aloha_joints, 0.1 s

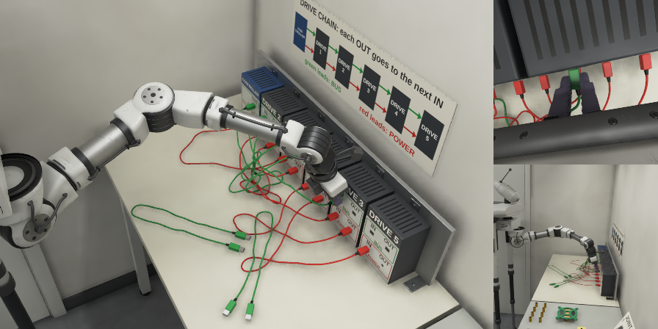R joints -26 103 100 75 -88 -70 -53, 929 -105 115, 38 2 -92, 6 -100 0, 14. Torso joints 610. Base. Camera 337 -820 1053, 32 66 -68, 90 -43 1
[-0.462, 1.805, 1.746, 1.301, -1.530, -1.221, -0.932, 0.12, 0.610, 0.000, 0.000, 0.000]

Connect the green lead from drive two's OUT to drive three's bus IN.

[-0.460, 1.804, 1.746, 1.298, -1.530, -1.221, -0.931, 0.24, 0.610, 0.000, 0.000, 0.000]
